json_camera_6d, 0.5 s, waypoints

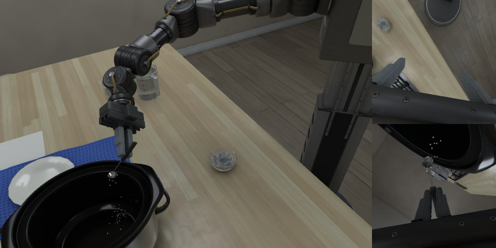R -149 69 725, 16 87 -47, 67 25 69, 11. L 465 -205 598, 5 76 65, 95 16 -27, 110. Camera 797, -5 -76 -65
{"right": {"position": [-0.149, 0.069, 0.725], "rotation": [-0.722, 0.427, 0.545, 0.674, 0.254, 0.694], "gripper": 0.011}, "left": {"position": [0.465, -0.205, 0.598], "rotation": [0.310, -0.626, 0.715, 0.949, 0.163, -0.268], "gripper": 0.110}}

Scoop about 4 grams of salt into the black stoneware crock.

{"right": {"position": [-0.153, 0.069, 0.749], "rotation": [-0.543, 0.723, 0.427, 0.840, 0.451, 0.303], "gripper": 0.000}, "left": {"position": [0.465, -0.205, 0.598], "rotation": [0.310, -0.626, 0.715, 0.949, 0.163, -0.268], "gripper": 0.110}}
